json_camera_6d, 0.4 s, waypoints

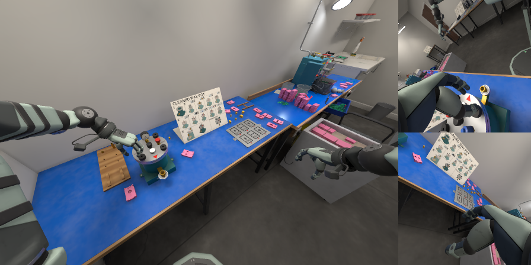R 394 128 488, 1 74 67, -9 -67 74, 65, tips 13 1 105, 20 78 106, 6 78 106, -8 34 56. L -269 86 538, 0 74 67, -100 4 -4, 32, tips 13 -17 104, 20 -62 105, 5 -62 105, -8 -34 55. Base. Camera 1501, 0 -74 -67
{"right": {"position": [0.394, 0.128, 0.488], "rotation": [-0.996, 0.073, -0.059, -0.093, -0.671, 0.736], "gripper": 0.065, "thumb": [0.013, 0.001, 0.105], "index": [0.020, 0.078, 0.106], "middle": [0.006, 0.078, 0.106], "ring": [-0.008, 0.034, 0.056]}, "left": {"position": [-0.269, 0.086, 0.538], "rotation": [0.050, 0.670, -0.741, -0.999, 0.036, -0.036], "gripper": 0.032, "thumb": [0.013, -0.017, 0.104], "index": [0.020, -0.062, 0.105], "middle": [0.005, -0.062, 0.105], "ring": [-0.008, -0.034, 0.055]}, "base": [0.000, 0.000, 0.000]}

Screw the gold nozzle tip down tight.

{"done": true}
